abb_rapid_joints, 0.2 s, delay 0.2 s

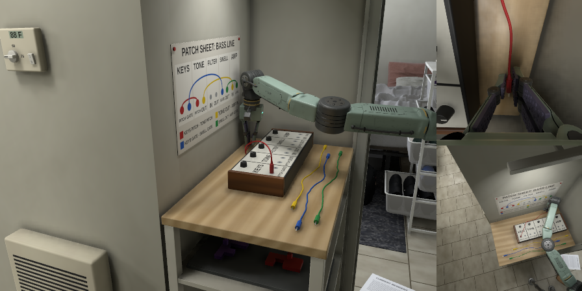R joints -54 93 77 54 93 97 -131, 838 298 29, 9 -3 -100, 76 65 4, 11. Torso joints 610. Base. Camera -280 1149 484, 80 -50 -32, -54 -84 -3
MoveAbsJ [-54.2,92.6,77.1,54.5,93.4,97.0,-130.8], vmax, fine, tool0;
g_MoveTo 10.9;
Set_torso [609.9];
Set_base [0.0,0.0,0.0];

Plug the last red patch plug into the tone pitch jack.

MoveAbsJ [-53.6,101.1,78.0,55.7,93.1,104.8,-110.0], vmax, fine, tool0;
g_MoveTo 0.1;
Set_base [-0.1,0.2,0.0];
